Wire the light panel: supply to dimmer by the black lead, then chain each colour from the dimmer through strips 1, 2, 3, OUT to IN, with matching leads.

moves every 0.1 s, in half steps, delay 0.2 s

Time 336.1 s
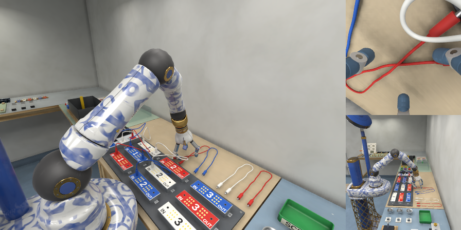C521 R523623436524596515413514548082t500451647i543525647m458525646e490508368

R500460500t500503500i498498500m502498500
R500444500t500508496i493496496m507496496
R500440500t500512491i490494491m510494491
R500448500501500502500t500512489i489494489m511494489
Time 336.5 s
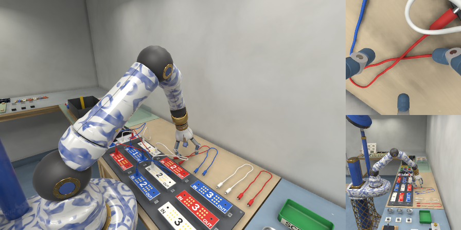C521 R523616436524596515413514548076t500455646i540523646m460523646e489505366

R500464500t500512490i489494490m511494490
R500480500t500509494i490494494m510494494
Ri491495497m509495497
Rm505497499
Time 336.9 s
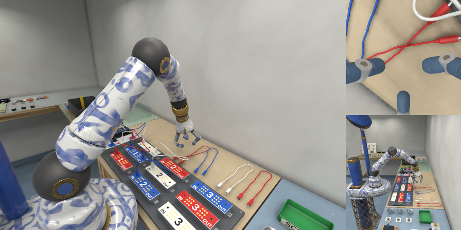C521 R523608436523596515413513548043t500470633i526515634m474515633e488502362

Rt500502500i495497500m505497500
Rt500505500i496497500m504498500
Rt500507500i496498500m504498500
hold
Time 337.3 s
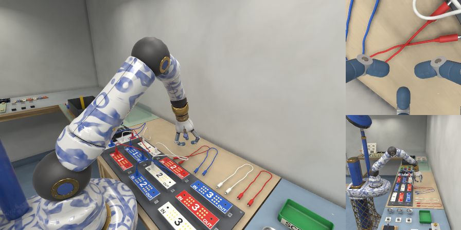C521 R523608436523596515413513548030t500474633i519511633m481511633e488502362

Rt500504500
Rt500500499i498499499m502499499
R499504492t500497502i501500502m499500502
R495510480497500499500t500487509i511506509m489506509
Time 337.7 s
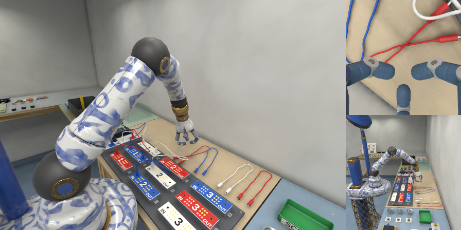C521 R523608436523596515413513548023t500480633i516510632m484510632e488502362

R496520477t500478513i522512513m479512513
R497534488t500477510i523514511m477513511
R498534496t500485505
Rm492505502
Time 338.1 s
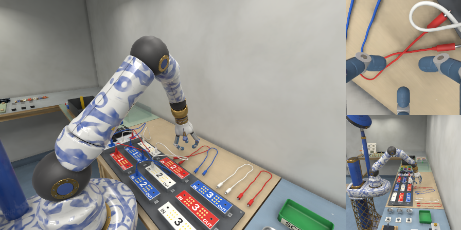C521 R522612432523596514413514548064t500459645i534520645m466520645e488502362

R500502500
Rt500498500
Ri501500500
R500502500
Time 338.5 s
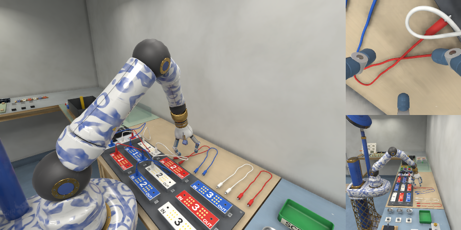C521 R522614432523596514413514548080t500452647i542524647m458524647e488503363

R500506500
R499510498
R499512498
R499512498502500499500e507506501
R499512498
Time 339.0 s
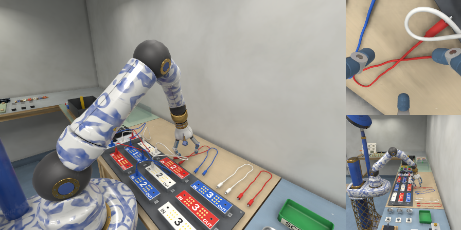C521 R522616432523596514413514548081t500452647i542524647m458524647e488503364

R499512498
R500512500
R500512500
R500510500
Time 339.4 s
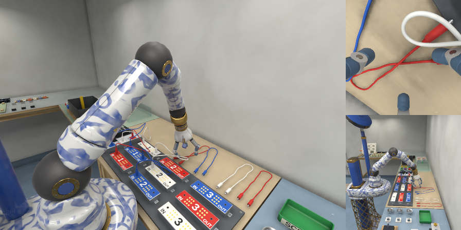C521 R522619432524596515413514548081t500452647i542524647m458524647e490504364

R499510498
R499512498
R500512500
R501510502
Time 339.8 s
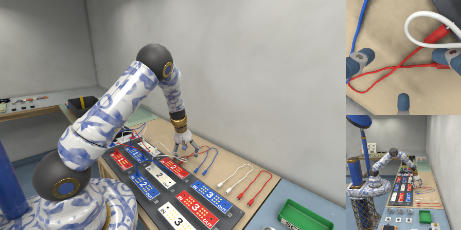C521 R522621432524596515413514548081t500452647i542524647m458524647e490505366

R500506504
R497502508
R496500511
R496500511
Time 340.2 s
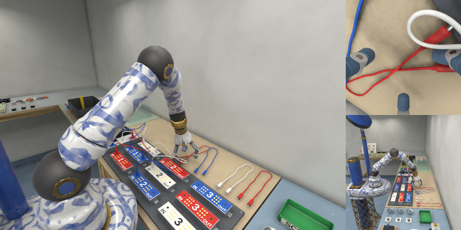C521 R522623433524596515413514548081t500452647i542524647m458524647e490506367

R496498511
R496498511
R497500512
R497500512
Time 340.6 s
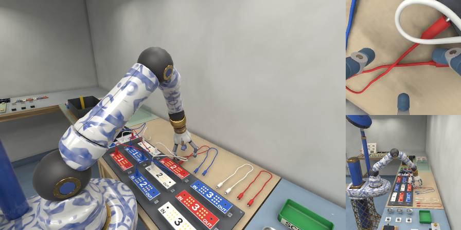C521 R521622435524596515413514548081t500452647i542524647m458524647e490507368

R496500511
R496500511
R496500511
R497500512
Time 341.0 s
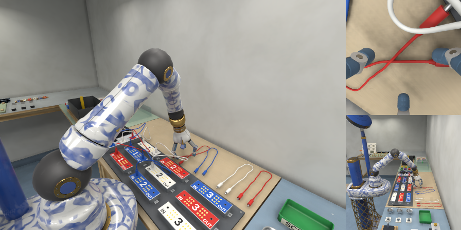C521 R520623438524596515413514548081t500452647i542524647m458524647e490508370

R496498511
R496498511
R496500511
R498500510
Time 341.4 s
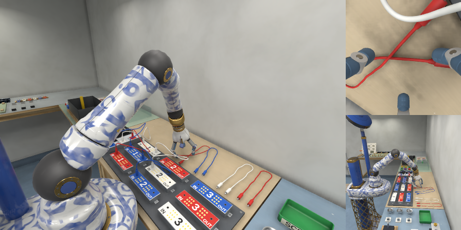C521 R519622440524596515413514548081t500452647i542524647m458524647e489509371

hold
hold
hold
R500482500
